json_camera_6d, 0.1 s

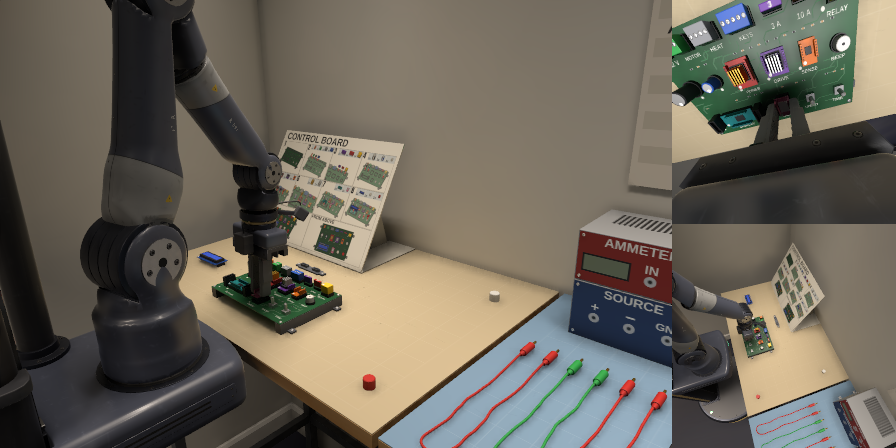R -143 120 971, -1 96 26, 69 20 -70, 19. Base. Camera 1315, -4 -95 -32
{"arm": {"position": [-0.143, 0.120, 0.971], "rotation": [0.725, -0.172, 0.667, 0.689, 0.201, -0.696], "gripper": 0.019}, "base": [0.000, 0.000, 0.000]}

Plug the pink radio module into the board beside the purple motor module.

{"arm": {"position": [-0.143, 0.125, 0.971], "rotation": [0.725, -0.172, 0.667, 0.689, 0.201, -0.696], "gripper": 0.000}, "base": [0.000, 0.000, 0.000]}
